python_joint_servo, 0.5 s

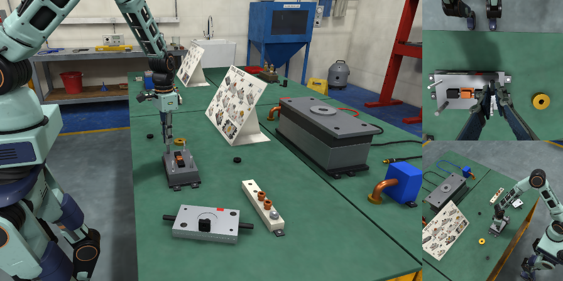R joints 11 41 34 116 -40 35 34, 446 130 103, 0 1 -100, -30 96 1, 11. Torso joints 428. Base. Camera 361 -832 552, 23 87 -43, 97 -25 0
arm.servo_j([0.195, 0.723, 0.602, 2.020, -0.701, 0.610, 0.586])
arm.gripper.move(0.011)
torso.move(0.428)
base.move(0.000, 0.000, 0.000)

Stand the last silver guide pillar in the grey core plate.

arm.servo_j([0.172, 0.747, 0.572, 2.019, -0.725, 0.581, 0.605])
arm.gripper.move(0.000)
